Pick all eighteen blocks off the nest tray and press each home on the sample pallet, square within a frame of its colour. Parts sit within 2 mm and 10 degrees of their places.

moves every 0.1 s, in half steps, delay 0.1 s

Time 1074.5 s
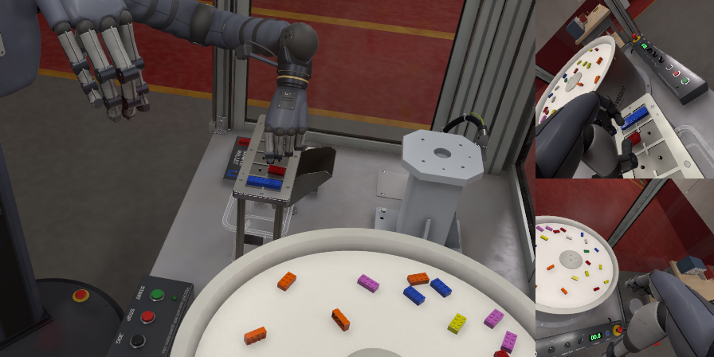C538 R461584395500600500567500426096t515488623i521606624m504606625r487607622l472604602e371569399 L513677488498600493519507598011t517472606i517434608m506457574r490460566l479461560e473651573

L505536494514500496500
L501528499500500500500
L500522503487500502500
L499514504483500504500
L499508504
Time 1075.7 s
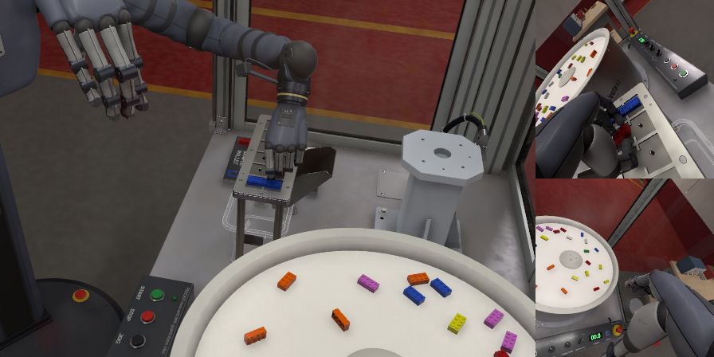C538 R460584395500600500567500426096t515488623i521606624m504606625r487607622l472604602e371569399 L513686487499600493519507598011t517471607i517434608m506457574r490460566l479461560e471653572

hold
Li501505499
Lt500503499
hold
Lt500503500i500504500
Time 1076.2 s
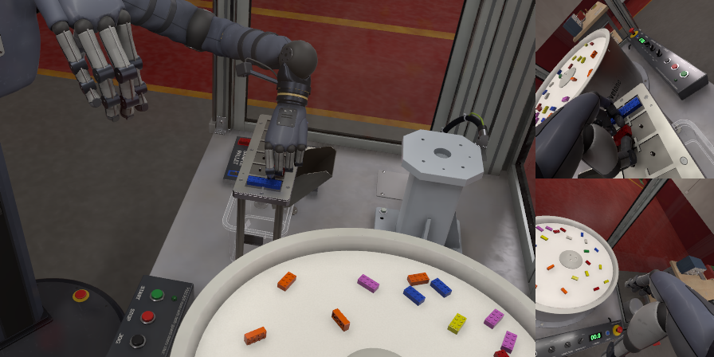C538 R460584395500600500567500426096t515488623i521606624m504606625r487607622l472604602e371569399 L513686487499600493519507598006t517468607i518437608m506457574r490460566l479461560e471653572

Lt500497499i500502498m500500499l500500499
Lt501489496i502508495m500500497r500500498l500500498
Lt502482491i503514490m500500497r500500497l501500497
Lt503480489i504517489m500500497r500500497
Lt502480489m500500497r500500497l501499497
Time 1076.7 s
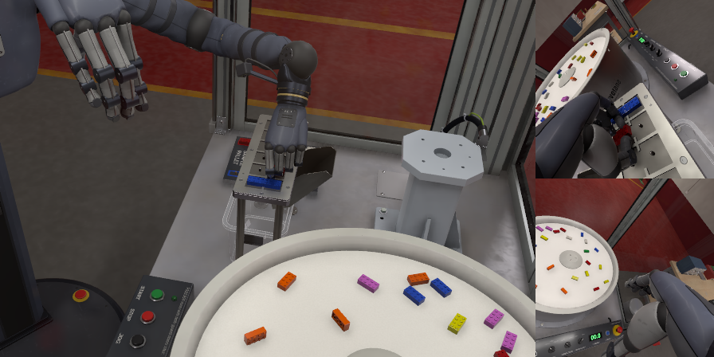C538 R460584395500600500567500426096t515488623i521606624m504606625r487607622l472604602e371569399 L513686487499600493519507598004t518467605i518439606m506457572r490460564l479461558e471653572

Lt502480488i504518490m500500497r500500497
Lm500500497r500500497l500500498
Li504519490m500500497r500500497l500500498
hold
Lm500500497r500499497l500499498
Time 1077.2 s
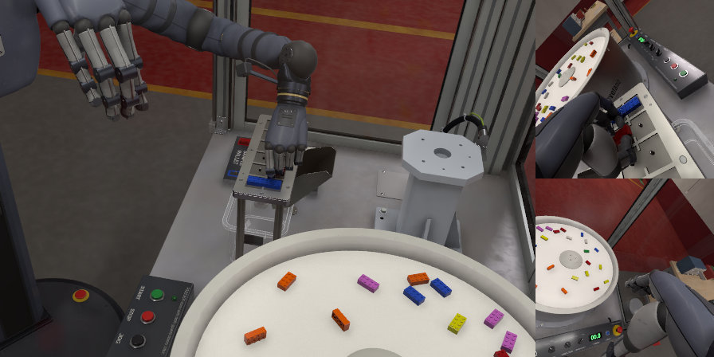C538 R460584395500600500567500426096t515488623i521606624m504606625r487607622l472604602e371569399 L513686487499600494519506598003t518467606i518439606m506457567r490460560l479460554e471653572

hold
hold
L500504500504500501500i504519488m500499498r500499499l500499499
L501502499507500501500
L505500497507500504500
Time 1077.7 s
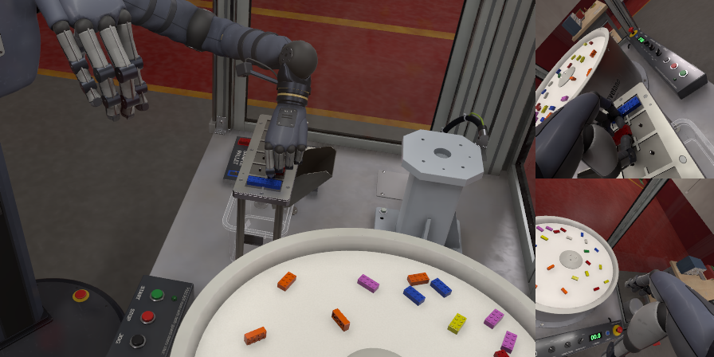C538 R460584395500600500567500426096t515488623i521606624m504606625r487607622l472604602e371569399 L513686487499600494519506598003t518466606i518440607m506456564r490459557l478459552e472653572

L504500498507500504500t502480487m500499500r499498499
L496502499507500493500
L492504500505500488500
L499502499506500500500
L505500497508500510500
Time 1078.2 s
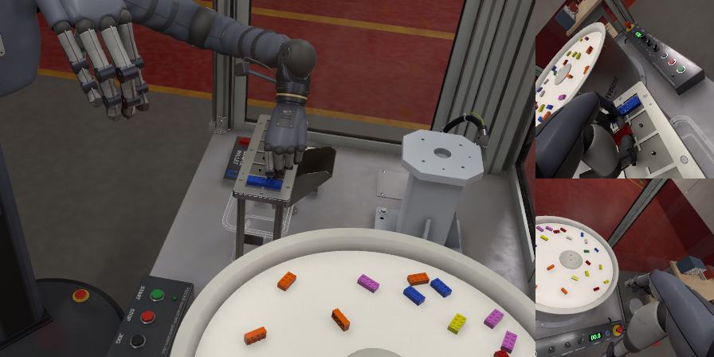C538 R461584395500600500567500426096t515488623i521606624m504606625r487607622l472604602e371569399 L513685487502600499519500598004t519467607i519440607m506455563r490457556l478458551e473652572

L499502499506500500500
L493504499501500490500
L499500499503500500500
L505498497503500508500
L499502499500500500500
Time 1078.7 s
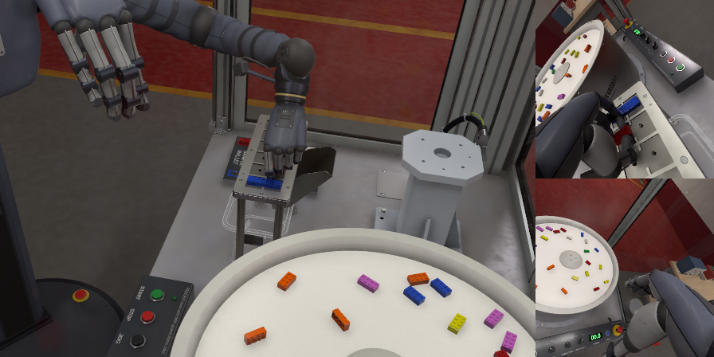C538 R461584395500600500567500426096t515488623i521606624m504606625r487607622l472604602e371569399 L513685487501600502519498598004t519467607i519440607m506455563r490457556l478458551e474651571

L492504500500500492500
L497500500501500501500
L506498500503500508500
L500502500501500499500
L493504499498500490500
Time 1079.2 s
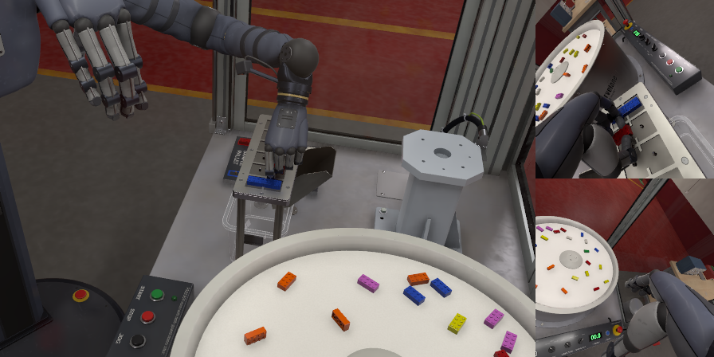C538 R460584395500600500567500426096t515488623i521606624m504606625r487607622l472604602e371569399 L514685487499600503519497598004t519467607i519440607m506455563r490457556l478458551e475651569

L500498500500500500500
L506496500502500510500t501480486i504518489
L499500499500500500500
L492504500500500492500
L500498500501500499500
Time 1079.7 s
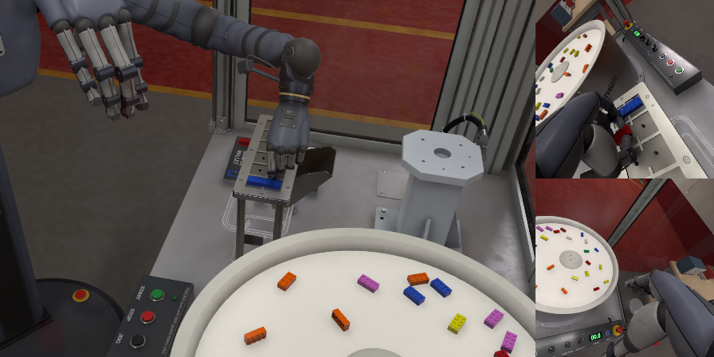C538 R461584395500600500567500426096t515488623i521606624m504606625r487607622l472604602e371569399 L514685487500600502519498598004t519466607i518440607m506455563r490457556l478458551e474651570

L507496498502500507500
L500500500500500500500
L493504502500500492500
L500498500500500500500
L507494498500500508500
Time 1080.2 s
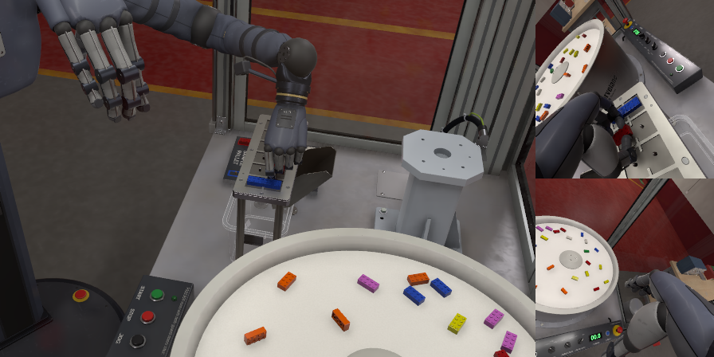C538 R461584395500600500567500426096t515488623i521606624m504606625r487607622l472604602e371569399 L513685487502600503519497598004t519466607i518440607m506455563r490457556l478458551e474650571

L500498500500500500500
L492504500500500492500e493494520
L499500501500500500500
L507494498500500508500
L500498500500500500500
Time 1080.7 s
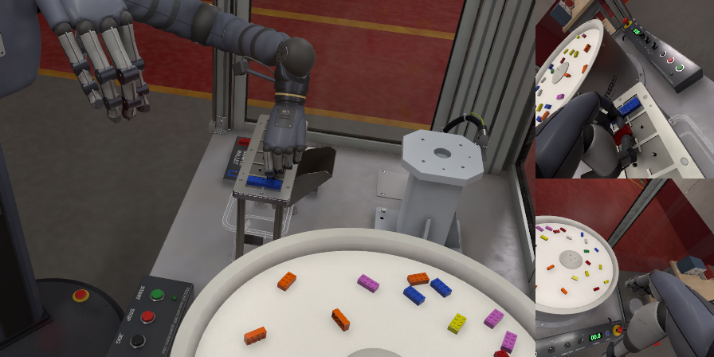C538 R461584395500600500567500426096t515488623i521606624m504606625r487607622l472604602e371569399 L513685487501600503519497598004t519466607i518440607m506455563r490457556l478458551e475650571

L492504500500500492500
L500498500500500500500
L508494500500500508500
L500498500500500500500
L492504500500500492500
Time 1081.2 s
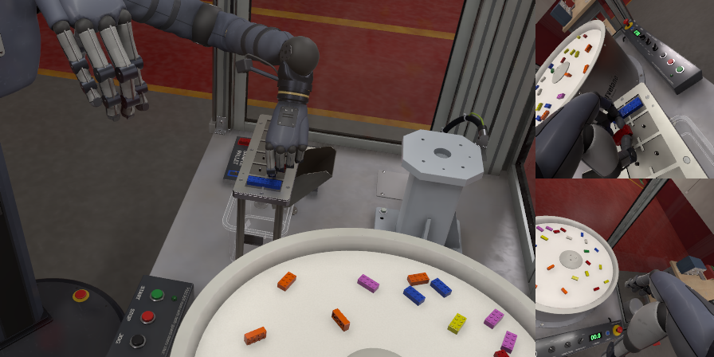C538 R460584395500600500567500426096t515488623i521606624m504606625r487607622l472604602e371569399 L514684487499600503519497598004t519466607i518440607m506455563r490457556l478458551e475649570

L499498501500500500500
L506494500500500508500
L499500499500500500500
L492504500500500492500
L500498500500500500500
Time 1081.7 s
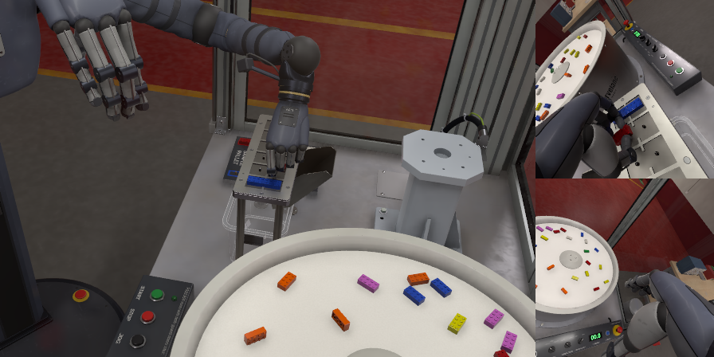C538 R461584395500600500567500426096t515488623i521606624m504606625r487607622l472604602e371569399 L514684487500600503519497598004t519466607i518440607m506455563r490457556l478458551e475649571

L508494500500500508500
L500500500500500500500t500480485
L492504500500500492500
L500498500500500500500
L507494498500500508500
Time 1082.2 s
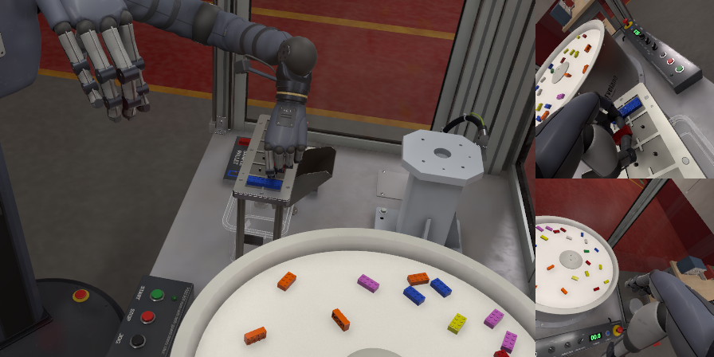C538 R461584395500600500567500426096t515488623i521606624m504606625r487607622l472604602e371569399 L513684487502600503518497598004t518466606i518440608m506455563r490457556l478458551e475649572

L499498499500500500500
L492504500500500492500
L500498503500500500500
L507494501500500508500
L499498499499500499500
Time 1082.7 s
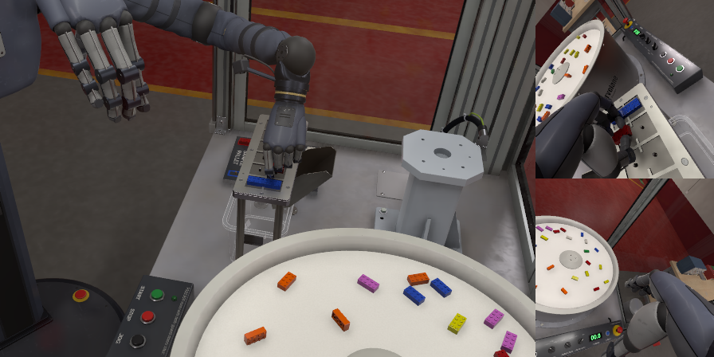C538 R461584395500600500567500426096t515488623i521606624m504606625r487607622l472604602e371569399 L513684487501600503518497598004t517466606i518440608m506455563r490457556l478458551e475649571

L490504499498500490500
L496500502500500494500
L503496500502500504500
hold
L501498499
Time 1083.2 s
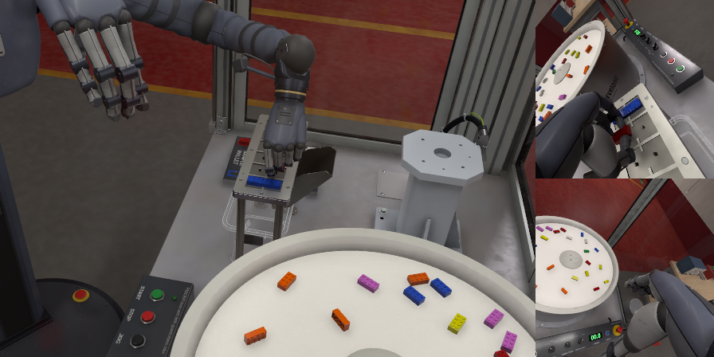C538 R460584395500600500567500426096t515488623i521606624m504606625r487607622l472604602e371569399 L513683487502600503518497598004t517466606i518440608m506455563r490457556l478458551e475649572

hold
hold
hold
L500492500t501482488i504518489
L500482500t501485490i503515491
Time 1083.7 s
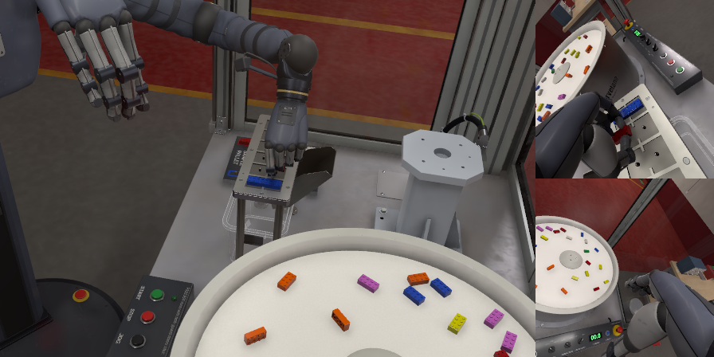C538 R461584395500600500567500426096t515488623i521606624m504606625r487607622l472604602e371569399 L513683487501600503518497598004t517466606i518440608m506455563r490457556l478458551e475649571

L500474500t501487491i503513493
L500474500t501489493i502511494
L499482499t501491494i499510495
Lt501492495i499509495
Li499508495
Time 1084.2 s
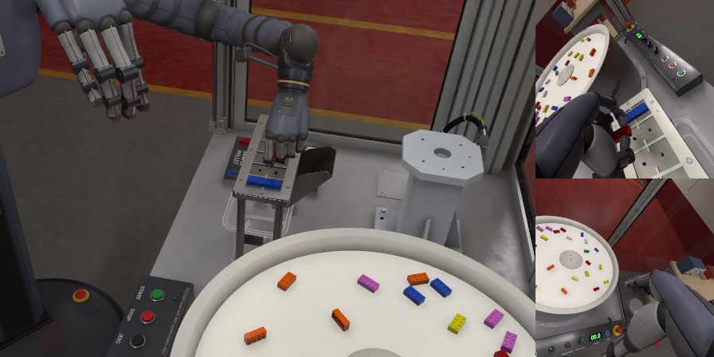C538 R461584395500600500567500426096t515488623i521606624m504606625r487607622l472604602e371569399 L513678487501600503518497598003t516466605i520440608m506455563r490457556l478458551e476647571

Lt501493495
L500500503t501493496i501508496
L501496517499492499500t501494496
L503490535499484499500e484478545
L505484566500478497500e472466567
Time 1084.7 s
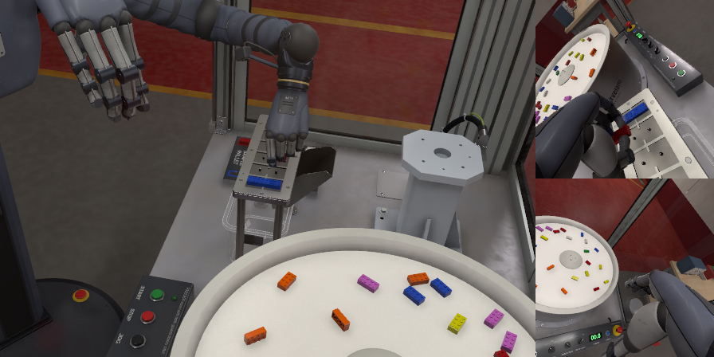C538 R461584395500600500567500426096t515488623i521606624m504606625r487607622l472604602e371569399 L514677488501600503516497599004t516466605i518439608m506455563r490457556l478458551e476646573

L506482592500474497500e456474576
L504484603500474500500e440502567
L501488606500476500500
L500494608501476499500
L497500608501476499500
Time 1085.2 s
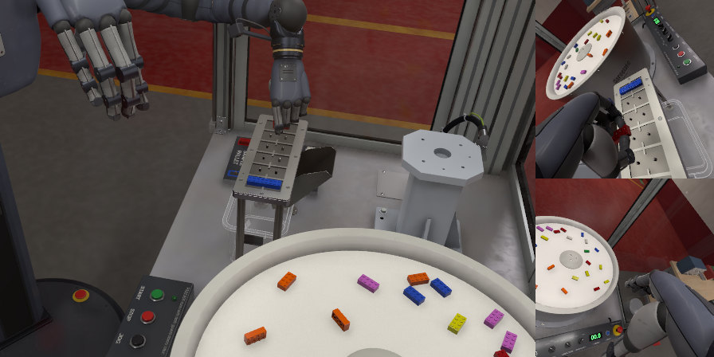C538 R461584395500600500567500426096t515488623i521606624m504606625r487607622l472604602e371569399 L515673511502600502494499600004t516466605i518439608m506455563r490457556l478458551e463644590

L492508608501476499500
L489516608501474499500
L484526604501472499500
L481536599500472500500t502494497
L477548595500472500500
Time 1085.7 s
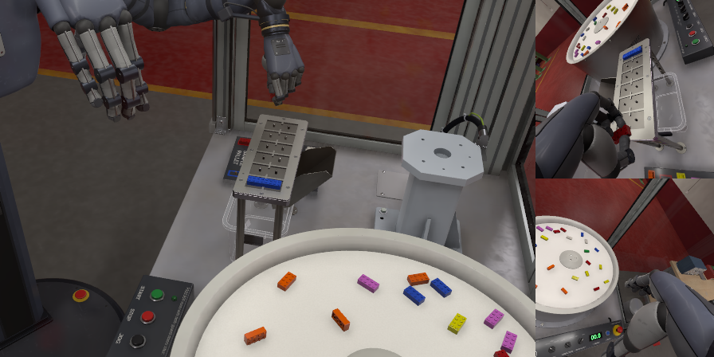C538 R461584395500600500567500426096t515488623i521606624m504606625r487607622l472604602e371569399 L513676540504600502471499596004t516466605i518439608m506455563r490457556l478458551e442655596

L475558588500472497500
L472566579498472496500
L468574571498472496500
L468582563497472497500
L467586554497472497500
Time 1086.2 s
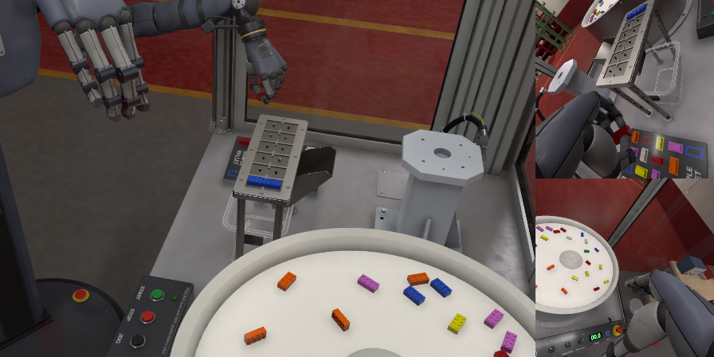C538 R461584395500600500567500426096t515488623i521606624m504606625r487607622l472604602e371569399 L507692563506600501447502585004t517466606i518440608m506455563r490457556l478458551e419664596

L467592546497474497500
L467596537497474497500
L470598530496474496500
L473598524496474496500
L478588515497476497500
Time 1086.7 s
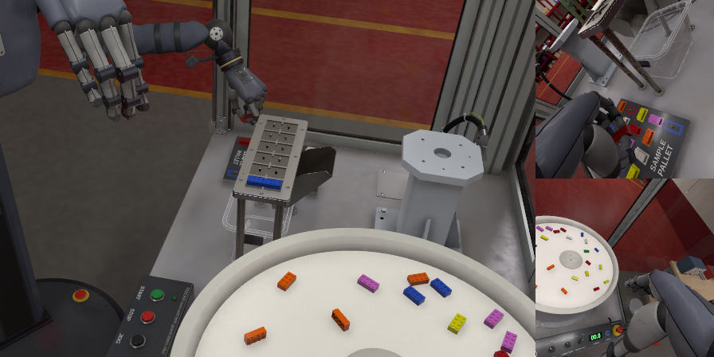C538 R461584395500600500567500426096t515488623i521606624m504606625r487607622l472604602e371569399 L498717574508600499428507569004t517466606i518440608m506455563r490457556l478458551e401671586

L485574511499478499500
L493556505500486497500
L499542501
L500522500
L500506500
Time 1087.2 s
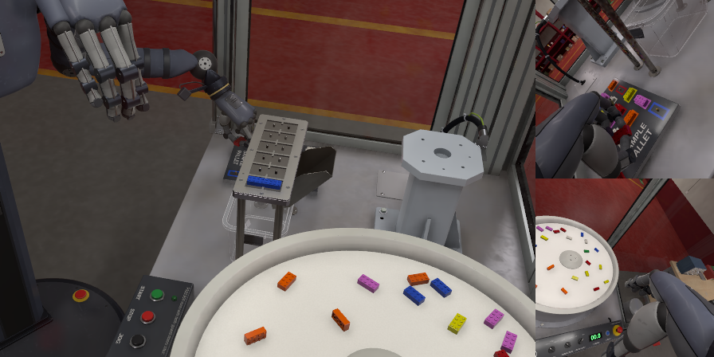C538 R461584395500600500567500426096t515488623i521606624m504606625r487607622l472604602e371569399 L495735577510599498418509557004t517466606i518440608m506455563r490457556l478458551e396677578

hold
hold
L500516500506508503500
L501534501511514502500
L503538500510510501500
L501534499
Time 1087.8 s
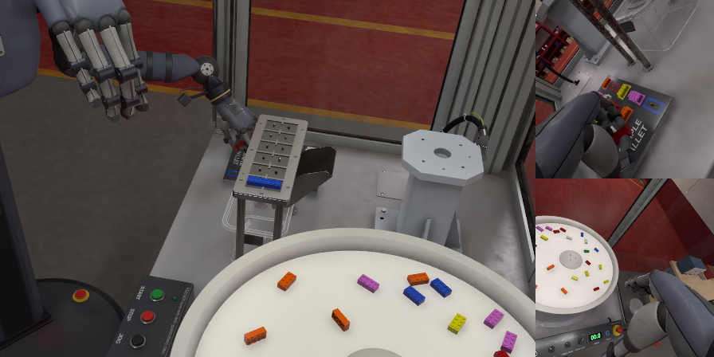C538 R460584395500600500567500426096t515488623i521606624m504606625r487607622l472604602e371569399 L495739577510600502421506561004t517466606i518440608m506455563r490457556l478458551e398677578

L500524500
L500516500
L500510500
L500508500
hold
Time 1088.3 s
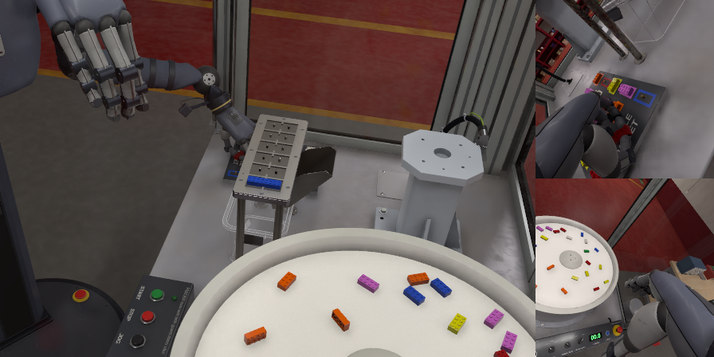C538 R461584395500600500567500426096t515488623i521606624m504606625r487607622l472604602e371569399 L496745577509599504422505563004t517466606i518440608m506455563r490457556l478458551e400678577

hold
hold
Lt501497499i501504498
L500498500t500501500i500501500
L500496500t500502500i500498500
L500496500t500503500i500497500
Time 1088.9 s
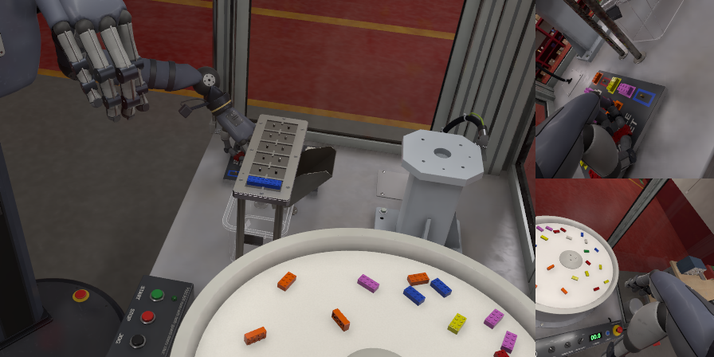C538 R461584395500600500567500426096t515488623i521606624m504606625r487607622l472604602e371569399 L496746577510599504422505562005t518467606i518440608m506455563r490457556l478458551e400678577

L500494500t500504500i500496500
L500494500t499504500i499495500m500501503r500501502l500501501
L500488500m500501507r501504503l500500503
L500482500503500500500m500502507r500501505l500501504
L500474500514500496500m500500506r500501503
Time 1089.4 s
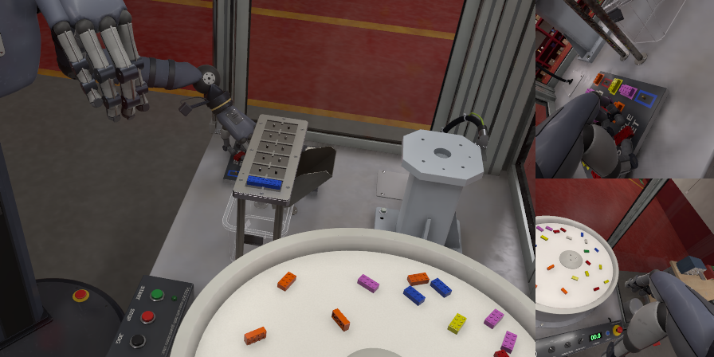C538 R461584395500600500567500426096t515488623i521606624m504606625r487607622l472604602e371569399 L496744577509599504422505562012t517472606i518434608m506456566r490459558l478459552e400678577

L501470501522500493500m500500504r500499505l501502504e480500493
L501478501518500495500t501501501m500500503
Lm500500502r500499503l501501503
Lr500500502
hold
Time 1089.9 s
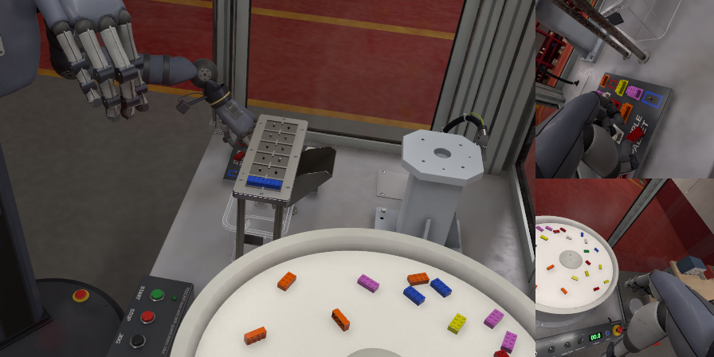C538 R460584395500600500567500426096t515488623i521606624m504606625r487607622l472604602e371569399 L496739578513598516422500563013t517473606i517433608m506457573r490459564l479461558e396677576

Lr500501501l500500501
L500508500500496497500r500501501
L500518500501492496500
L499524499
L500522500
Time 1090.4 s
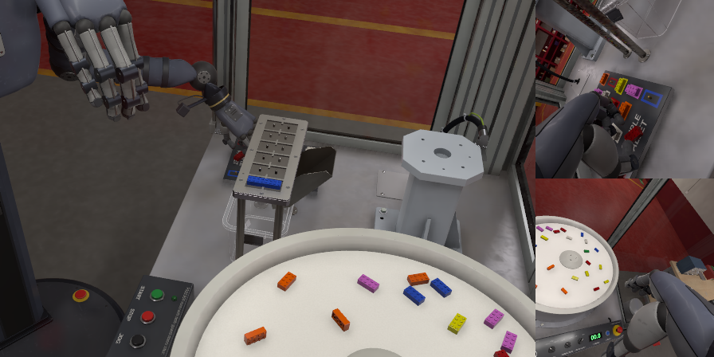C538 R461584395500600500567500426096t515488623i521606624m504606625r487607622l472604602e371569399 L496741578514598517420501560014t518474607i517433608m506457574r490460566l479461560e396678575

L500518500
L499516501
L499510501
hold
hold
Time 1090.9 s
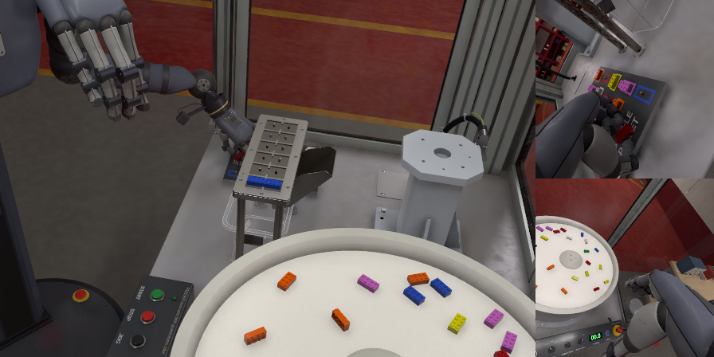C538 R461584395500600500567500426096t515488623i521606624m504606625r487607622l472604602e371569399 L496745578514598517420501560014t518474607i517433608m506457574r490460566l479461560e396679574

Lt500495500i500504500
Li501505500
Li501505500
Lt500498500i501505500
Li500505500
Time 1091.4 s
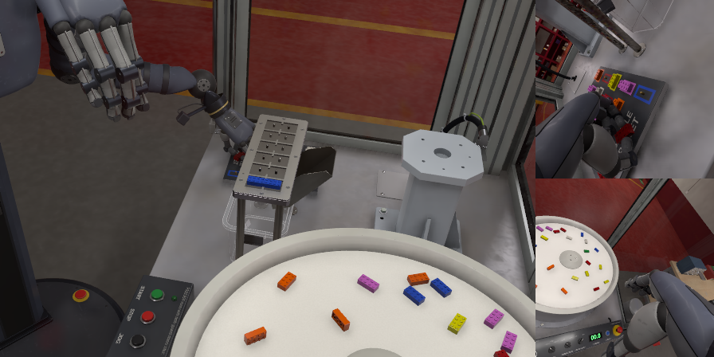C538 R461584395500600500567500426096t515488623i521606624m504606625r487607622l472604602e371569399 L496745578514598517420501560007t518469607i518438608m506457574r490460566l479461560e397679574

Lt500498500i500505500
Lt500500499i500502499
Lt501497497i501504497m500500498r500500498l500500498
Lt501493495i502507495m500500497r500500497l501500497
Lm500500497r500500497
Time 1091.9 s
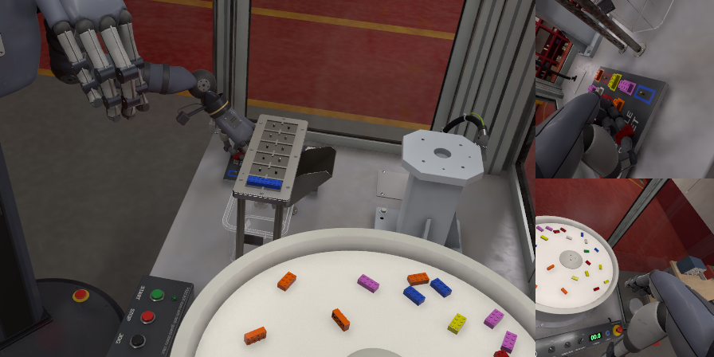C538 R461584395500600500567500426096t515488623i521606624m504606625r487607622l472604602e371569399 L496745578514598517420501560004t518468606i518441608m506456573r490460565l478461559e397679574

Lt500492497i501509496m500500497r500500497l501499497
Lm500500497r500500497
Lm500500497r500500497l500500498
Lm500500497r500500497l500500498
hold
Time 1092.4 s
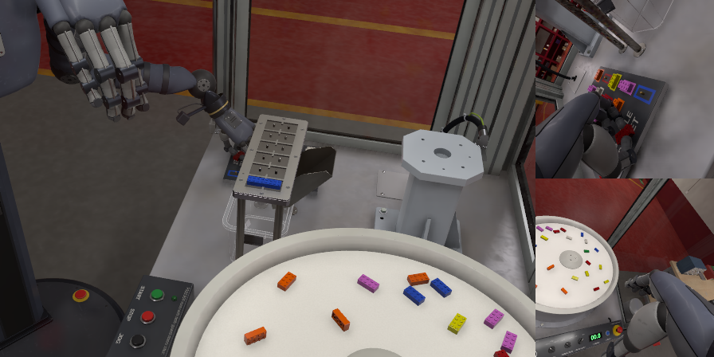C538 R461584395500600500567500426096t515488623i521606624m504606625r487607622l472604602e371569399 L496745578514598517420501560004t518467606i518441608m506456568r490460560l479460555e397679574

Lm500500497r500499497l500499498
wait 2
L500498500m500499498r499499499l500499499
L500494500
L500486500
L500476500r500498499
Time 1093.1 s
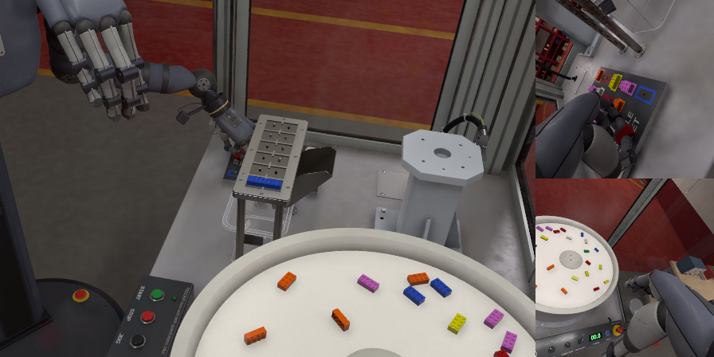C538 R461584395500600500567500426096t515488623i521606624m504606625r487607622l472604602e371569399 L496744578514598517420501560004t518467607i518441608m506455563r490458557l478459551e396679574

L500468500
L500464500
L500464500
L500478500
L500492500
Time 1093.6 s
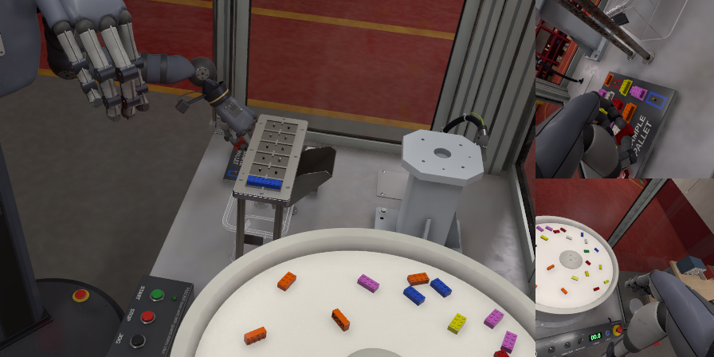C538 R461584395500600500567500426096t515488623i521606624m504606625r487607622l472604602e371569399 L496736578514598517420501560004t518467607i518441608m506455563r490457556l478458551e395677576

hold
hold
L501498499500508500500
L507496495499516501500
L515492489499526504500e531492525
L526486483499534504500
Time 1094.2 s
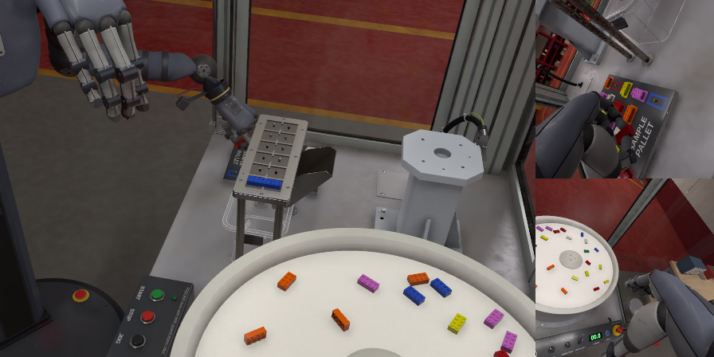C538 R461584395500600500567500426096t515488623i521606624m504606625r487607622l472604602e371569399 L497735578514598516423501564004t518467607i518441608m506455563r490457556l478458551e396676578

L534480477497536503500
L540478474497536503500
L544480469497536503500
L545480468497536503500
L547482469499536501500
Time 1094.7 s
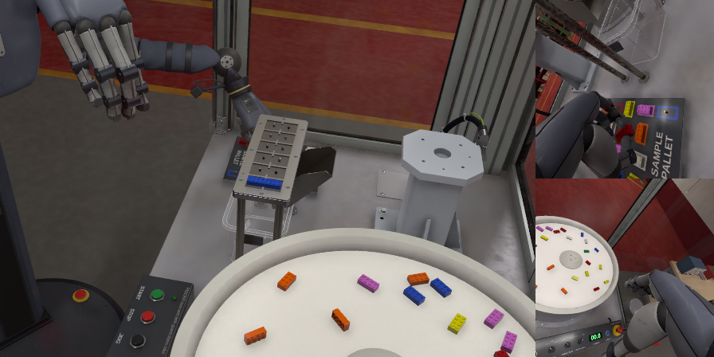C538 R461584395500600500567500426096t515488623i521606624m504606625r487607622l472604602e371569399 L506731571515598510448500585004t518467607i518441608m506455563r490457556l478458551e411673586

L548484468499536501500t499492496i502510494
L548486468499536501500
L546488466499536501500
L545494468499536501500
L542498471499536499500
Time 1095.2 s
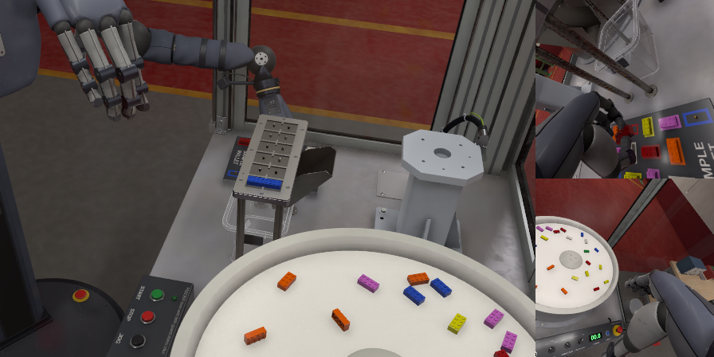C538 R461584395500600500567500426096t515488623i521606624m504606625r487607622l472604602e371569399 L518727562516599503479500598004t517467606i518441608m506455563r490457556l478458551e431669587

L538504475499534499500
L531512480499534499500
L522518485499532499500
L511526491499526499500
L504532496501514499500
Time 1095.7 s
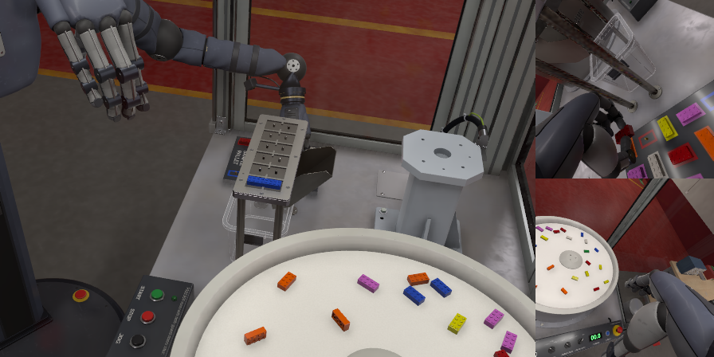C538 R461584395500600500567500426096t515488623i521606624m504606625r487607622l472604602e371569399 L528729556517599497511501599004t517467606i518441608m506455563r490457556l478458551e450665582

L501532499
L500520500500500500500
L499508501
hold
hold
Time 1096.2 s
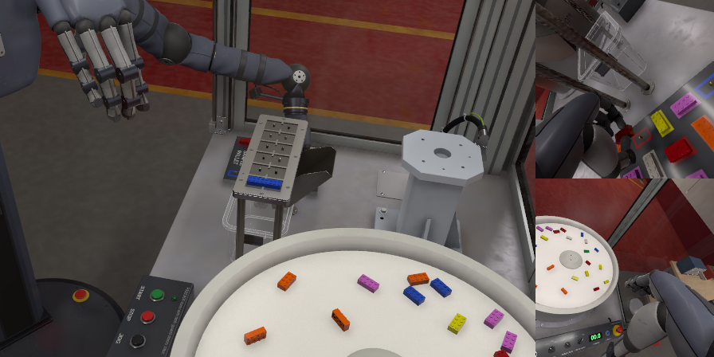C538 R461584395500600500567500426096t515488623i521606624m504606625r487607622l472604602e371569399 L528735555517598496518501598004t517467606i518441608m506455563r490457556l478458551e454666578

L497516500499498501500
L497532500497494503500
L499536499
L501530499
L500522500
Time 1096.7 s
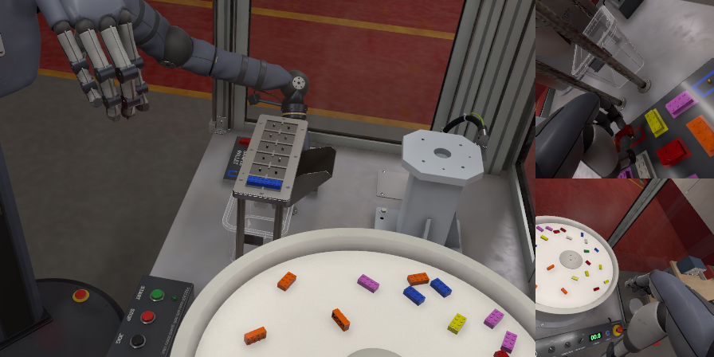C538 R461584395500600500567500426096t515488623i521606624m504606625r487607622l472604602e371569399 L528740555516599495515503599004t517467606i518441608m506455563r490457556l478458551e455667575

L499514501
L499510501
L500508500
L500508500t501493497
L499510501
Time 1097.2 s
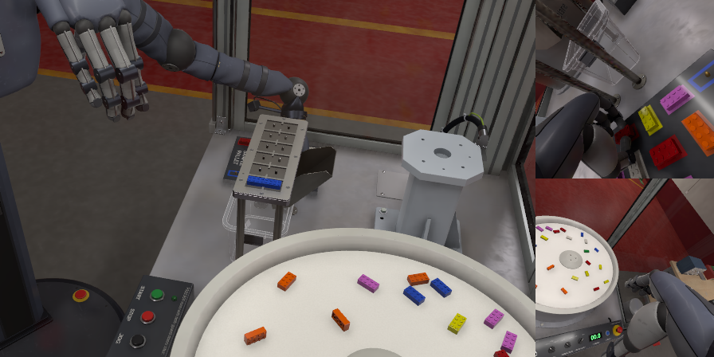C538 R461584395500600500567500426096t515488623i521606624m504606625r487607622l472604602e371569399 L528744555516599495515503599004t517467606i518441608m506455563r490457556l478458551e457667573

L499512501
L499514501
hold
hold
L499512501t501495498i502508496
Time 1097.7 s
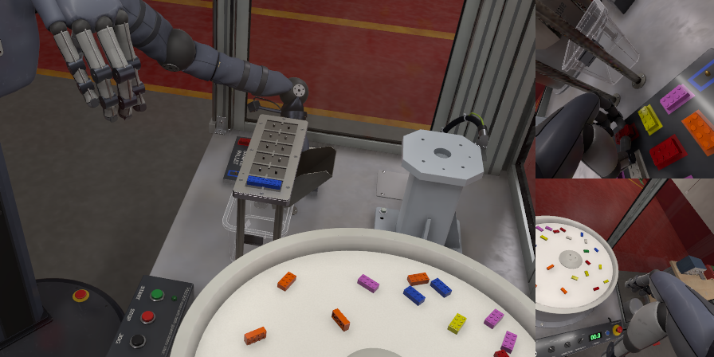C538 R460584394500600500567500426096t515488623i521606624m504606625r487607622l472604602e371569399 L528745555516599496515502599004t517467606i518441608m506455563r490457556l478458551e457667572

L499510501t500498500i500503499
L499508501t500501500i500499500
L497506500t500503500i499498500
L499504501t500505502i500497500
L499502501t500505502i500497500
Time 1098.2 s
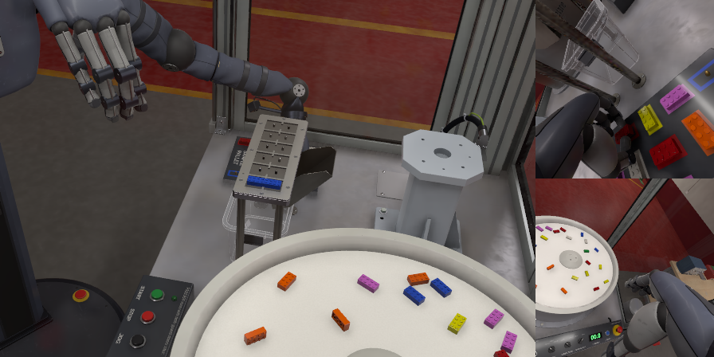C538 R460584395500600500567500426096t515488623i521606624m504606625r487607622l472604602e371569399 L528745555516599496515502599005t517468606i518439609m506455563r490457556l478458551e457667573

L499496501499500501500t500505501
R501500501 L499488501t500505500
L504484501501500501500
L510482501504500498500t501500500i500498499m500501504r500501502l500501502
L507488498t501498500m500500506r500500504l500501503
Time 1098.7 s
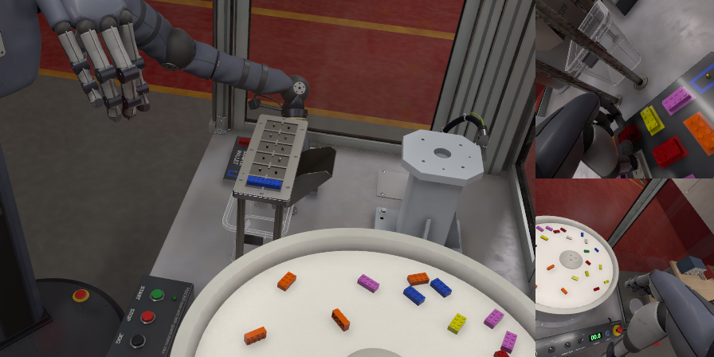C538 R461584395500600500567500426096t515488623i521606624m504606625r487607622l472604602e371569399 L528743555515599496515502599013t516474606i518436609m506455563r490457556l478458551e456667574

Li500499499m500500506r500501504
Lm500500506r500503504l501502504
Lm500501505r500503504
Lt500496500i500504500m500500504r500501506l501501505
L500502500t500495500m500500502
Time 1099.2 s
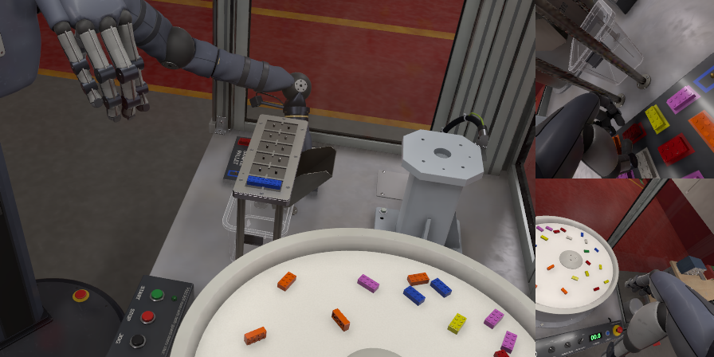C538 R461584395500600500567500426096t515488623i521606624m504606625r487607622l472604602e371569399 L529741555516599498515500599011t517472606i518435607m506456572r490460562l479461556e456666575

Li500505500
L501502501i500505500
L501502501t500499500i500505500
L500504500t500498500i500504500
L501506499t500497500
